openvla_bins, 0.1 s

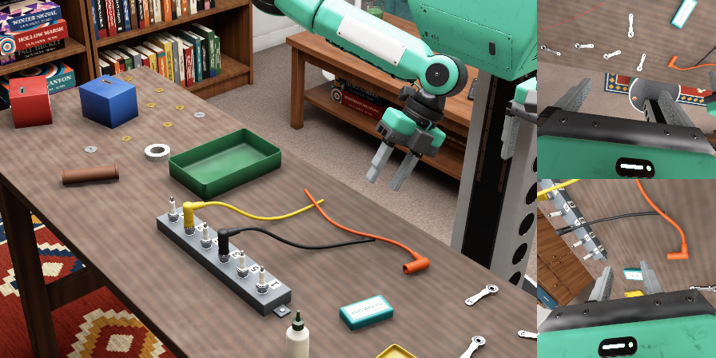R 207 1 1373, -44 85 29, 84 27 48, 44. L 407 -19 1142, 0 84 54, -64 -42 64, 110. Camera 924, 0 -84 -54

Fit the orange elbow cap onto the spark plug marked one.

135 137 128 111 148 141 88 128 128 128 128 128 128 255
